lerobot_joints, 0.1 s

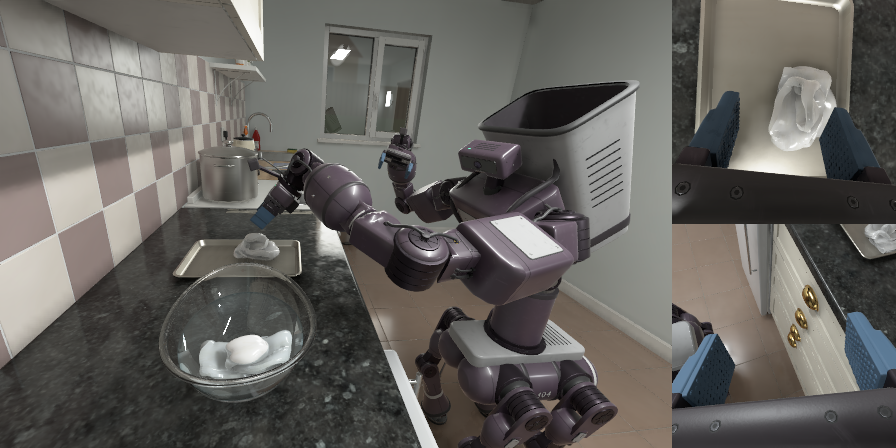R joints 29 67 64 141 -53 82 -22, 443 -302 1125, 37 80 -47, 93 -27 26, 94. L joints 116 42 -52 79 50 -85 -129, 896 28 1042, 64 -7 -77, -10 -99 1, 69. Torso joints 86. Camera 829 790 1300, -15 -93 -34, -99 14 6
{"right_j1.pos": 29.4, "right_j2.pos": 67.2, "right_j3.pos": 63.5, "right_j4.pos": 141.0, "right_j5.pos": -52.7, "right_j6.pos": 81.8, "right_j7.pos": -21.7, "right_grip.pos": 100, "left_j1.pos": 116.0, "left_j2.pos": 41.5, "left_j3.pos": -51.8, "left_j4.pos": 78.9, "left_j5.pos": 50.3, "left_j6.pos": -84.6, "left_j7.pos": -129.0, "left_grip.pos": 73, "t1.pos": 86.4}

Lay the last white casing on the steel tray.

{"right_j1.pos": 29.4, "right_j2.pos": 67.3, "right_j3.pos": 63.5, "right_j4.pos": 141.0, "right_j5.pos": -52.7, "right_j6.pos": 81.7, "right_j7.pos": -21.6, "right_grip.pos": 100, "left_j1.pos": 115.7, "left_j2.pos": 47.0, "left_j3.pos": -49.7, "left_j4.pos": 82.5, "left_j5.pos": 52.3, "left_j6.pos": -87.2, "left_j7.pos": -129.2, "left_grip.pos": 73, "t1.pos": 86.3}
